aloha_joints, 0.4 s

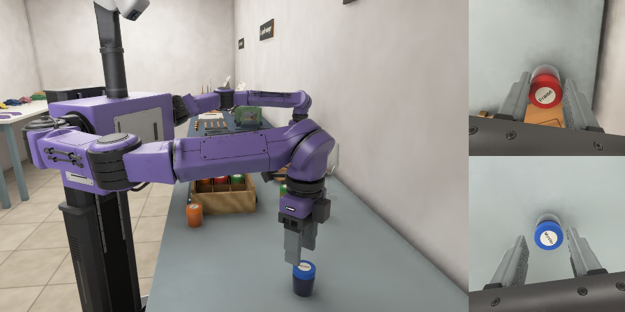R joints 91 18 96 45 -55 -117 81, 664 -178 82, 0 0 -100, 24 97 0, 51. L joints 121 82 56 70 -51 -106 -53, 453 635 50, 0 0 -100, 96 28 0, 43. Torso joints 694. Base. Camera 773 -690 434, -42 86 -30, 90 43 -1
[2.106, 1.431, 0.969, 1.222, -0.891, -1.854, -0.933, 0.45, 1.590, 0.310, 1.683, 0.793, -0.952, -2.049, 1.408, 0.55, 0.694, 0.000, 0.000, 0.000]

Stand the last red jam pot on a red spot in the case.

[2.230, 1.435, 1.007, 1.256, -0.817, -2.075, -0.790, 0.43, 1.591, 0.313, 1.683, 0.798, -0.951, -2.049, 1.410, 0.55, 0.695, 0.000, 0.000, 0.000]
